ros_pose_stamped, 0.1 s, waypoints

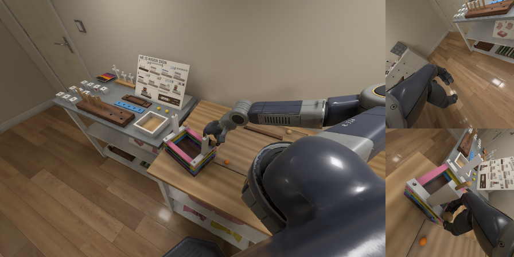R 386 -360 122, -11 -15 -98, 92 37 -15, 22, tips 15 29 124, 24 65 125, 7 67 125, -10 41 61, -21 40 55. L 386 410 251, 0 0 -100, -99 -17 0, 32, tips 15 -23 124, 23 -70 125, 7 -70 125, -10 -40 66, -22 -39 59. Base. Head -34 46. Camera 98 -45 650, 57 -39 -72, -56 -83 0
right_pose: {position: {x: 0.3864, y: -0.3599, z: 0.1223}, orientation: {x: -0.555, y: -0.827, z: 0.092, w: 0.002}}
right_gripper: {position: 0.0222}
right_thumb: {thumb_x: 0.0145, thumb_y: 0.0288, thumb_z: 0.1240}
right_index: {index_x: 0.0236, index_y: 0.0651, index_z: 0.1251}
right_middle: {middle_x: 0.0067, middle_y: 0.0670, middle_z: 0.1255}
right_ring: {ring_x: -0.0100, ring_y: 0.0407, ring_z: 0.0606}
right_little: {little_x: -0.0211, little_y: 0.0400, little_z: 0.0547}
left_pose: {position: {x: 0.3859, y: 0.4103, z: 0.2508}, orientation: {x: -0.765, y: 0.644, z: -0.001, w: 0.000}}
left_gripper: {position: 0.0317}
left_thumb: {thumb_x: 0.0151, thumb_y: -0.0235, thumb_z: 0.1245}
left_index: {index_x: 0.0233, index_y: -0.0698, index_z: 0.1250}
left_middle: {middle_x: 0.0065, middle_y: -0.0704, middle_z: 0.1251}
left_ring: {ring_x: -0.0098, ring_y: -0.0402, ring_z: 0.0658}
left_little: {little_x: -0.0217, little_y: -0.0391, little_z: 0.0592}
base: {forward: 0.0000, left: 0.0000, turn_left: 0.000}
head: {pan: -0.600, tilt: 0.804}

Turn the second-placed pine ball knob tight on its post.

right_pose: {position: {x: 0.3863, y: -0.3594, z: 0.1220}, orientation: {x: -0.723, y: -0.684, z: 0.097, w: 0.011}}
right_gripper: {position: 0.0075}
right_thumb: {thumb_x: 0.0166, thumb_y: 0.0388, thumb_z: 0.1220}
right_index: {index_x: 0.0227, index_y: 0.0593, index_z: 0.1241}
right_middle: {middle_x: 0.0056, middle_y: 0.0600, middle_z: 0.1235}
right_ring: {ring_x: -0.0100, ring_y: 0.0417, ring_z: 0.0570}
right_little: {little_x: -0.0213, little_y: 0.0411, little_z: 0.0521}
left_pose: {position: {x: 0.3858, y: 0.4097, z: 0.2508}, orientation: {x: -0.765, y: 0.644, z: -0.002, w: 0.001}}
left_gripper: {position: 0.0322}
left_thumb: {thumb_x: 0.0152, thumb_y: -0.0222, thumb_z: 0.1243}
left_index: {index_x: 0.0233, index_y: -0.0699, index_z: 0.1250}
left_middle: {middle_x: 0.0065, middle_y: -0.0707, middle_z: 0.1252}
left_ring: {ring_x: -0.0099, ring_y: -0.0410, ring_z: 0.0652}
left_little: {little_x: -0.0210, little_y: -0.0389, little_z: 0.0584}
head: {pan: -0.590, tilt: 0.801}
